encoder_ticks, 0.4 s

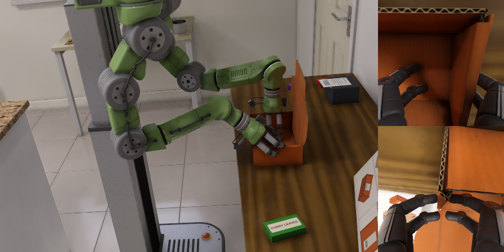R joints -25 -38 25 113 138 66 97, 451 -117 70, 76 -2 -65, -6 99 -9, 15, tips 18 -12 128, 18 19 127, -18 15 128, -18 -10 127. L joints -15 -13 43 73 135 130 56, 450 94 13, 0 -3 -100, 3 100 -3, 70, tips 19 39 139, 18 -47 143, -18 -31 131, -18 39 139. Torso joints 731. Base. Camera 294 -1319 849, -10 87 -49, 99 6 -11
1763,1614,2333,3337,3617,2797,3150,15,18,-12,128,18,19,127,-18,15,128,-18,-10,127,1882,1902,2538,2884,3580,3526,2686,70,19,39,139,18,-47,143,-18,-31,131,-18,39,139,731,0,0,2048

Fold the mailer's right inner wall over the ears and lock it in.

1765,1617,2333,3334,3619,2797,3147,21,18,-14,130,18,23,130,-18,12,131,-18,-8,131,1862,1905,2518,2877,3564,3499,2715,71,19,37,138,18,-50,147,-18,-31,131,-18,36,140,730,0,0,2048
